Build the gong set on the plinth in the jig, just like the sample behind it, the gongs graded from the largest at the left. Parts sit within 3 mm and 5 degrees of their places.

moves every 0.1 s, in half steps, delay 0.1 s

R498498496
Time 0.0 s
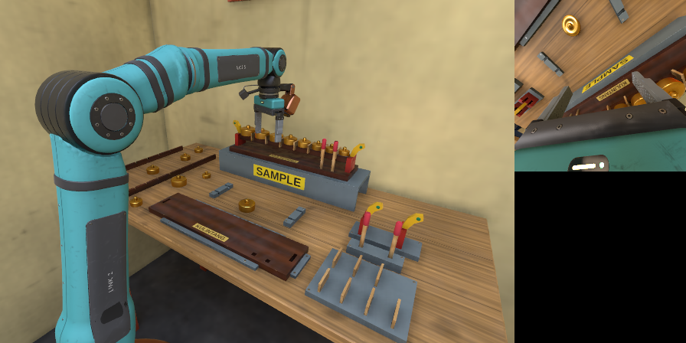C524 R512569475500600500448500585110

R505492491500502500500
R516482482500506500462
R537476464500514500500
R560480443500524500500
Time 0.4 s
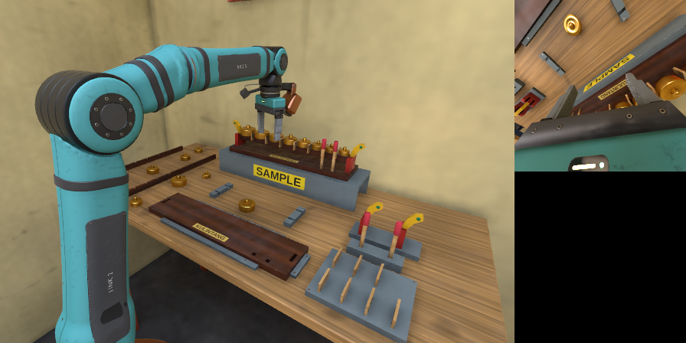C524 R514568473500600500451500587072

R583490425500532500500
R599498411500538500500
R605506405500540500500
R608512401499542498500
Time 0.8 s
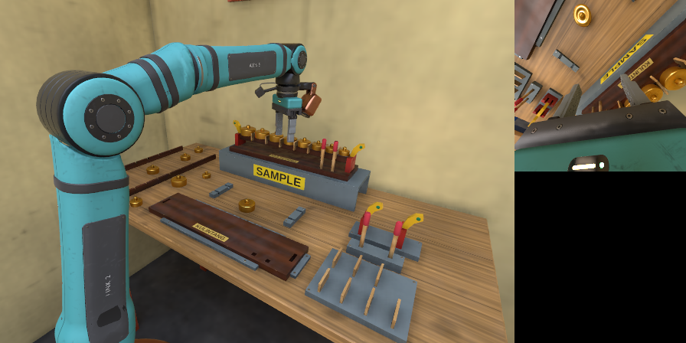C524 R529567460499600500469500595072

R609518400499542498500
R609522400499542498500
R609524400499542498500
R609526400499542498500
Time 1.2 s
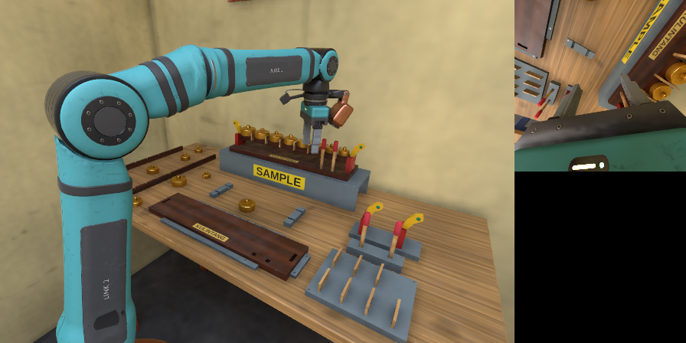C524 R547571444499600500493500600072

R608528401499542498500
R608532401499540498500
R607536404499540498500
R607540404499540498500
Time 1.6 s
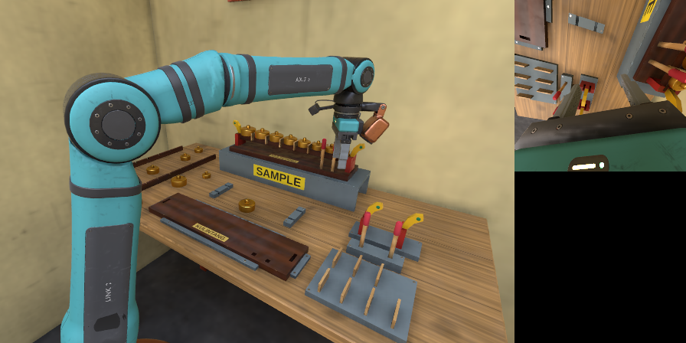C524 R565576428500600500516500599072

R605544405499542498500
R605546405499540498500
R602554408499540498500
R601560411499538498500
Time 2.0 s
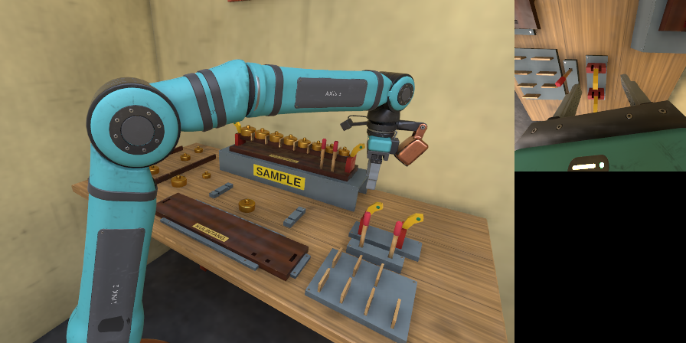C524 R583584412500600501539499592072

R591568417498534501500
R578576429498530501500
R555574450497522499500
R531564471499514498500
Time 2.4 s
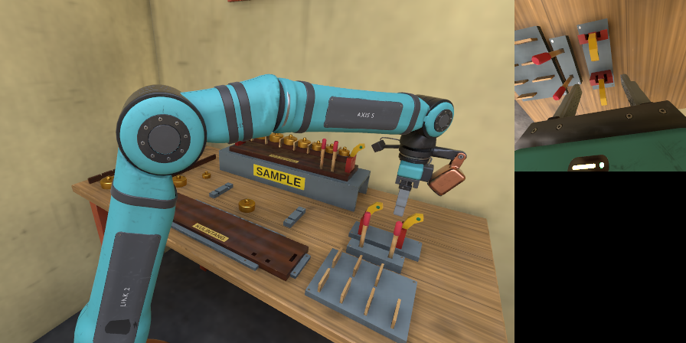C524 R597596400499600500555500584072

R513544486
hold
hold
R498500501
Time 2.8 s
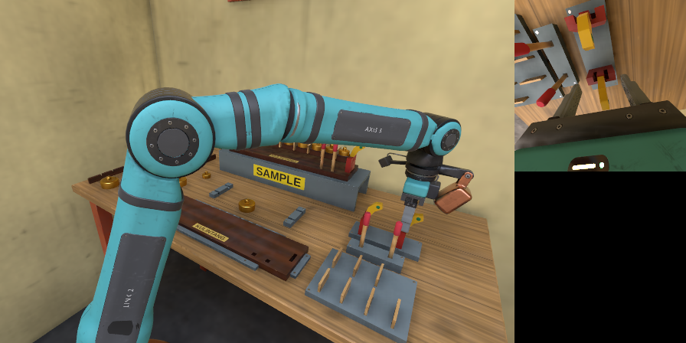C524 R599602398500600500557500582072

hold
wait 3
R496494502
hold
hold
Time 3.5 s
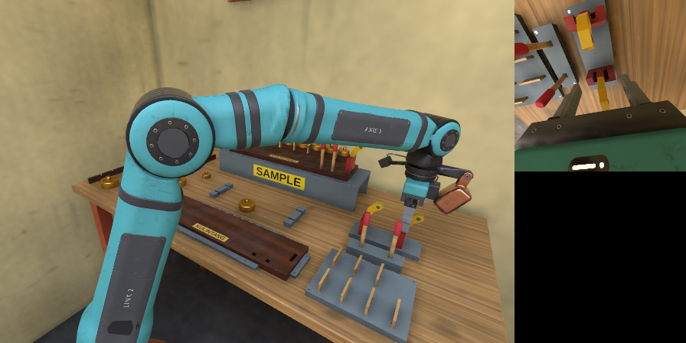C524 R599602398500600500557500582072

R496496500
hold
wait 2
R498506501
R499516503
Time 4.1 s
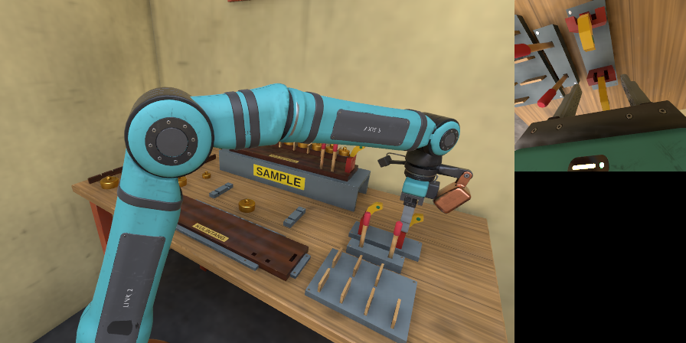C524 R599602398500600500557500582072

R499530503
R499540503
R498540501
R497532499
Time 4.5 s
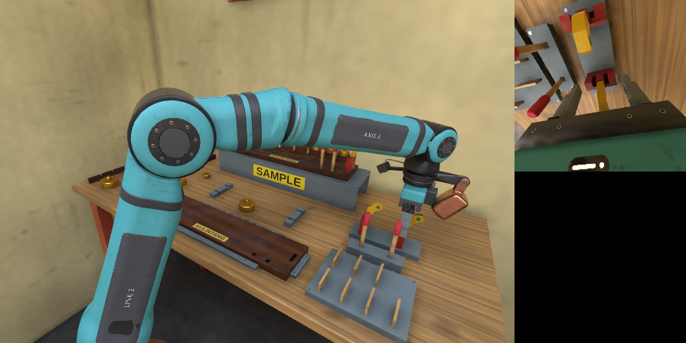C524 R599608399500600500557500582072

R497518499
hold
hold
hold
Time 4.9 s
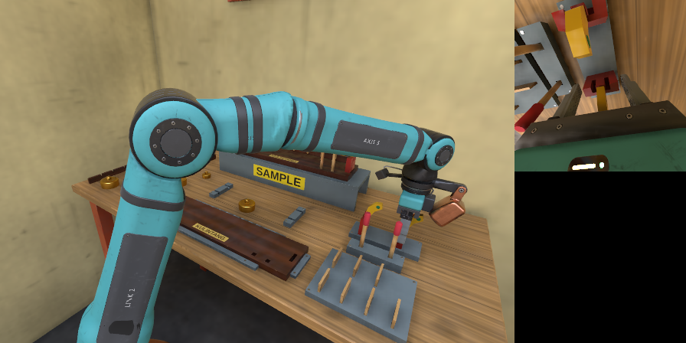C524 R599611399500600500557500582072

R498498501500500500460
R498498501500500500460
R498498501500500500460
R498498501500500500490
R498488501500500500490
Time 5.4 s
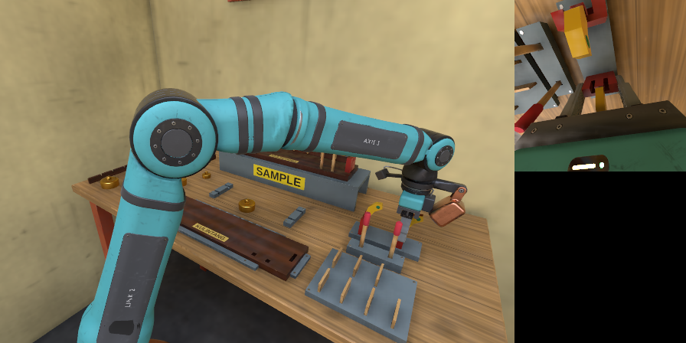C524 R599611399500600500557500582055

R498474501500500500490
R496452500
R493428499
R488402498
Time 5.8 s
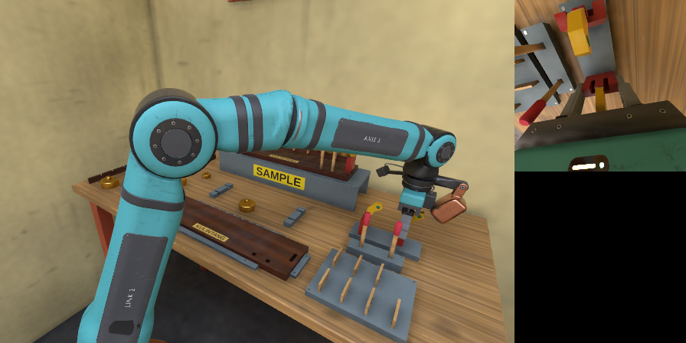C524 R599607399500600500557500582055

R479384496
R462376493
R442380488
R420392482
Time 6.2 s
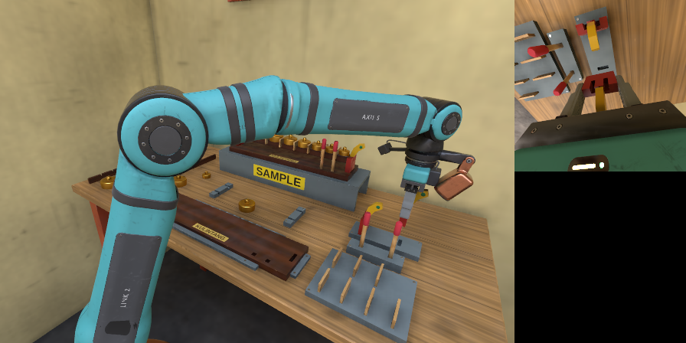C524 R595588398500600500557500582055

R401410478
R385436476
R373460472
R368484472
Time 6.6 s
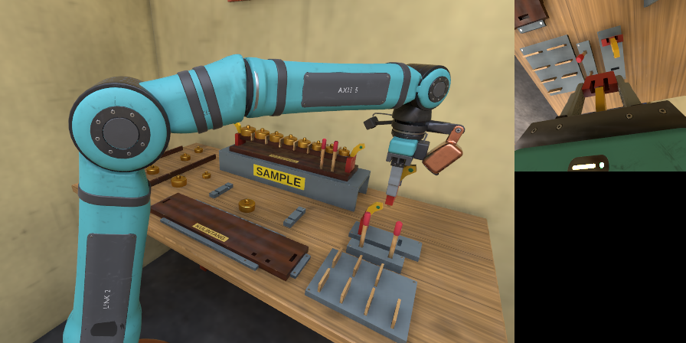C524 R579575394500600500557500582055

R365502471
R367520470
R370534471
R373546472
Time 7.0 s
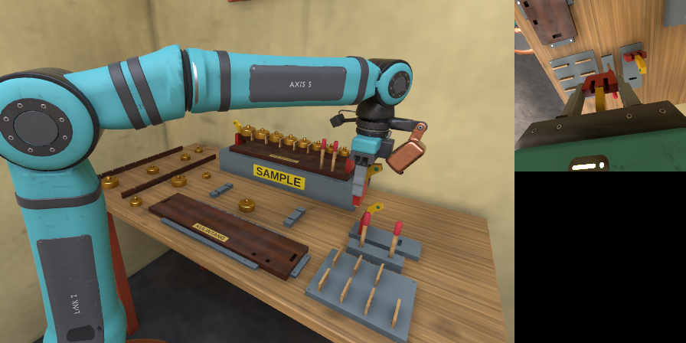C524 R557576389500600500557500582055

R378558474
R385570476500498500500
R394580476
R410588478
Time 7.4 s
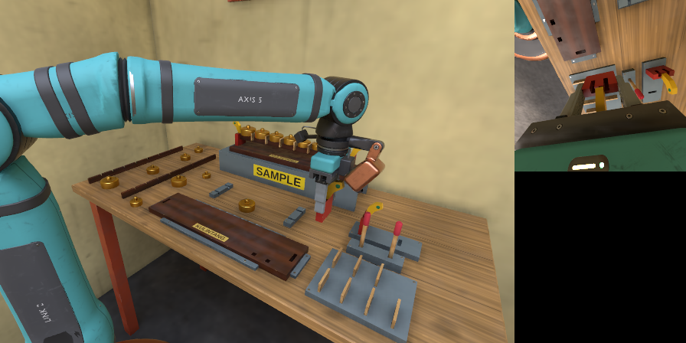C524 R537586385500600500557500582055

R429590483
R451582488
R472566495
R486544497
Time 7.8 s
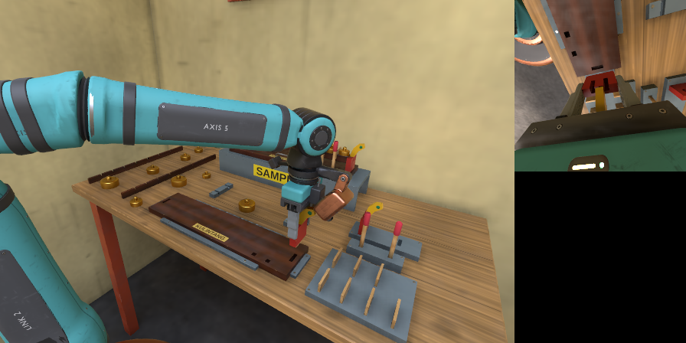C524 R526601383500600500556500583055

R495522498
hold
hold
hold
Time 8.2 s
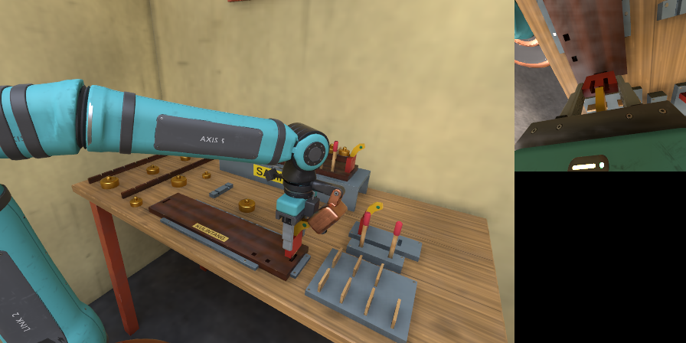C524 R525605382500600500556500583055

hold
hold
hold
R499500498
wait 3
R499500498
R499504498
R499510498
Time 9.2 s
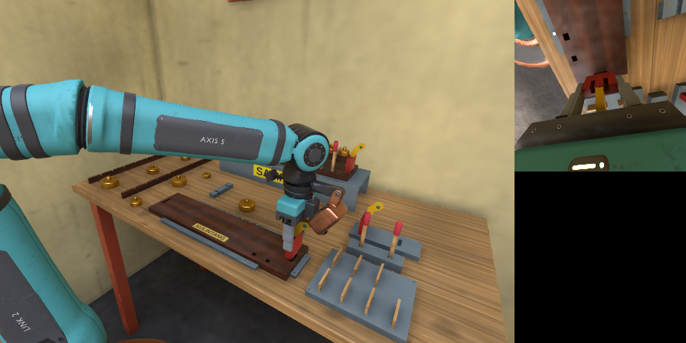C524 R525605382500600500556500583055

R499516498
R499520498
R499522498
R497518499
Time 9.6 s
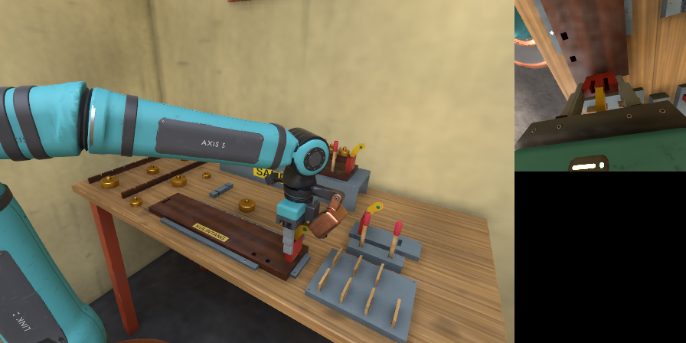C524 R526608382500600500556500583055

hold
hold
hold
R499500498500500500511
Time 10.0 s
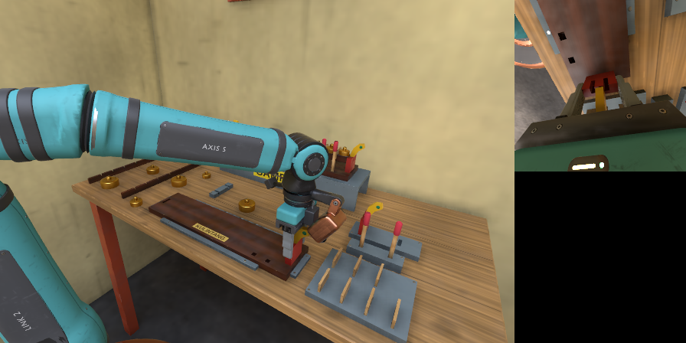C524 R526610382500600500556500583055

hold
hold
R498498501
R498488501
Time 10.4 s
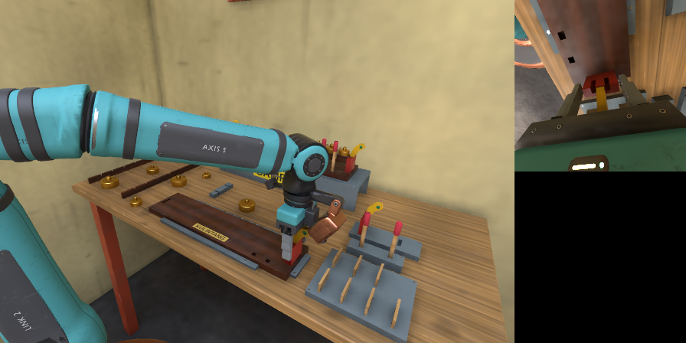C524 R526610382500600500556500583066

R498472501
R501448502
R502422504
R512402517
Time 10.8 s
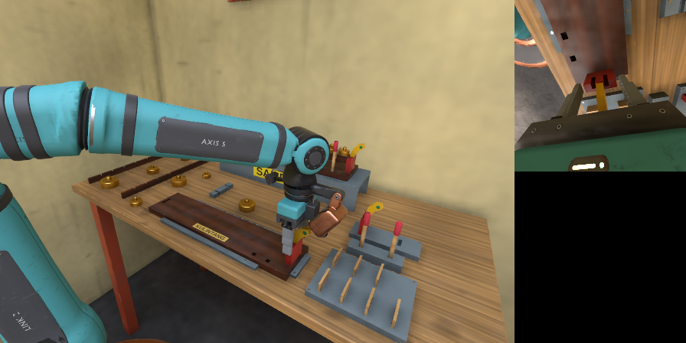C524 R526604382500600500556500583066

R527388536
R547396558500500500506
R570418576
R590450587
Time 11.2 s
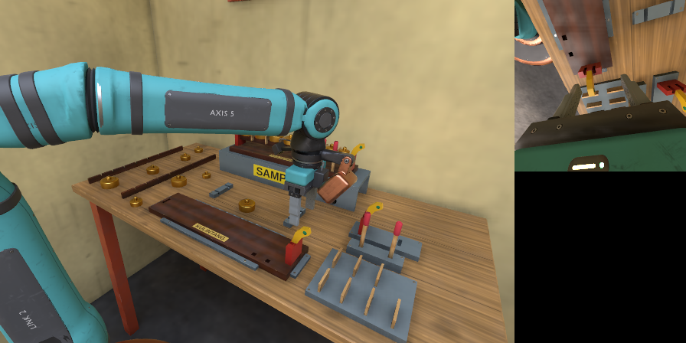C524 R533587390500600500556500583072

R604480590
R615504583
R621524572
R626538559
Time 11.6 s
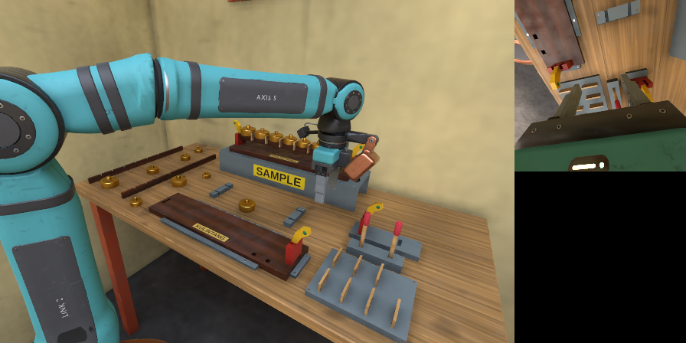C524 R551585404500600500556500583072

R626548545
R622556534
R610558522
R586556513
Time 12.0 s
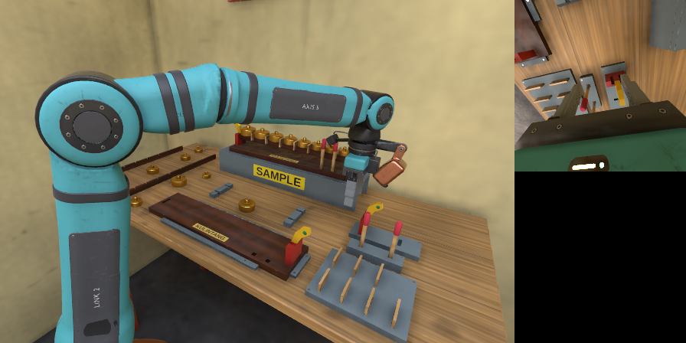C524 R571594411499600500556500583072

R558550508
R529538503
R512522502
hold
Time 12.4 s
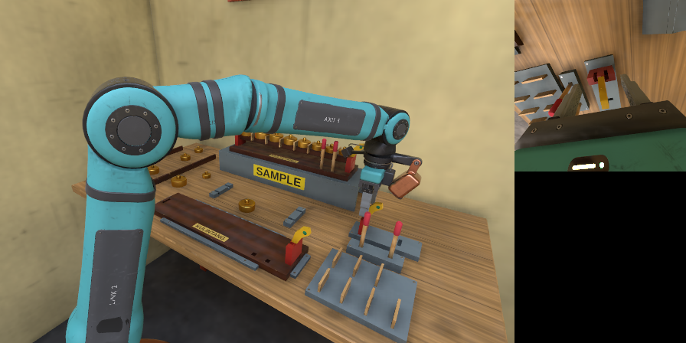C524 R579602412500600500556500583072

hold
hold
R497506499
R497516499
R499530498
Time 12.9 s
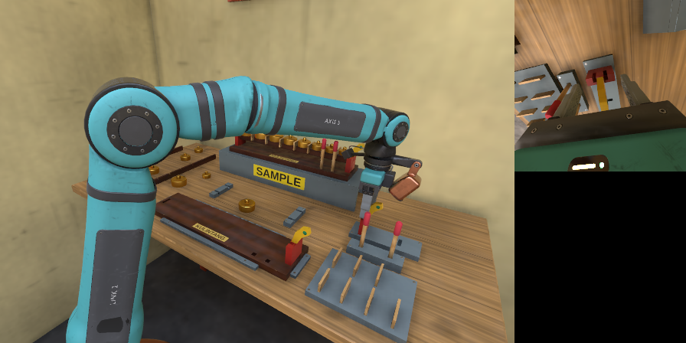C524 R579602412500600500556500583072

R500540500
R500540500
R498534501
R497520499
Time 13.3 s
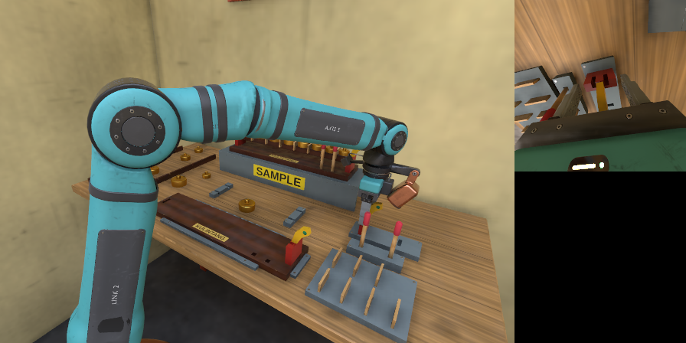C524 R579609412500600500556500583072

R497508499500500500460
R497500499500500500460
R498498501500500500460
R498498501500500500490
